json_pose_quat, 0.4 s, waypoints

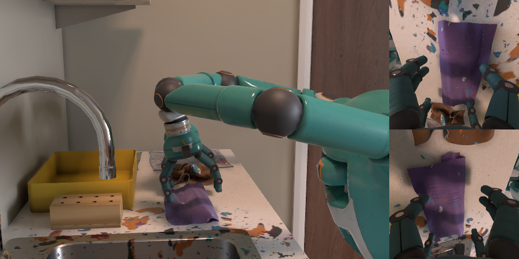R 513 -61 55, -24 0 -97, -97 -1 24, 99, tips 0 -59 146, 12 58 147, -12 57 146. L 522 63 55, -22 0 -97, 97 0 -22, 100, tips 0 59 146, 12 -58 147, -12 -58 147. Base. Camera 637 1159 412, -11 -98 -18, -99 11 -1
{"right": {"position": [0.513, -0.061, 0.055], "rotation": [0.083, 0.704, -0.700, -0.086], "gripper": 0.099, "thumb": [0.000, -0.059, 0.146], "index": [0.012, 0.058, 0.147], "middle": [-0.012, 0.057, 0.146]}, "left": {"position": [0.522, 0.063, 0.055], "rotation": [0.079, -0.703, -0.702, 0.081], "gripper": 0.100, "thumb": [0.000, 0.059, 0.146], "index": [0.012, -0.058, 0.147], "middle": [-0.012, -0.058, 0.147]}, "base": [0.000, 0.000, 0.000]}

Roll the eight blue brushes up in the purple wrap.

{"right": {"position": [0.510, -0.061, 0.052], "rotation": [0.094, 0.703, -0.698, -0.098], "gripper": 0.100, "middle": [-0.012, 0.058, 0.146]}, "left": {"position": [0.520, 0.063, 0.052], "rotation": [0.092, -0.702, -0.701, 0.091], "thumb": [0.000, 0.059, 0.145]}}
